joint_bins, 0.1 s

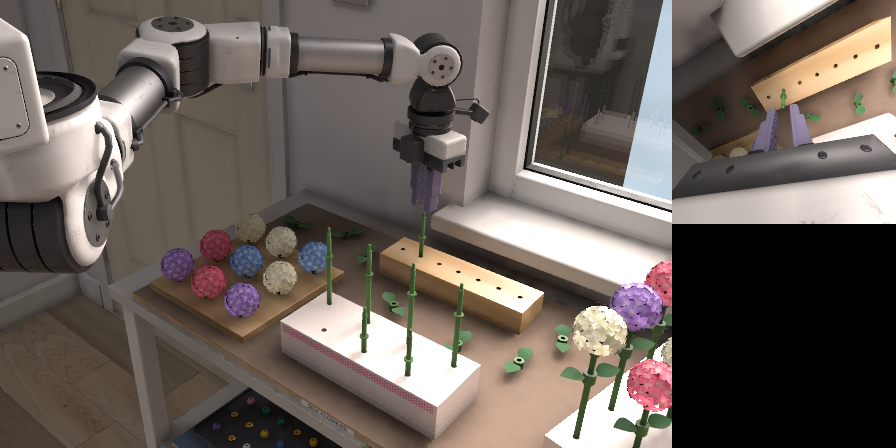R joints -50 97 96 80 83 85 151, 825 110 907, 0 1 -100, 0 -100 -1, 18. Torso joints 640. Base. Camera 120 -595 1408, 53 70 -48, 80 -60 0

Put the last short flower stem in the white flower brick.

129 126 130 127 130 126 129 42 128 128 128 128
